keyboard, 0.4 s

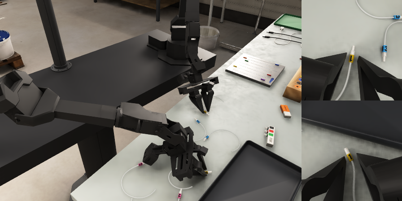R 143 560 389, 59 80 -9, -16 1 -99, 19. L 195 560 648, 26 84 -48, -89 1 -45, 19. Camera 572, 0 63 78, 100 0 0

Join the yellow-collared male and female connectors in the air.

R> r1 x15 L> x15
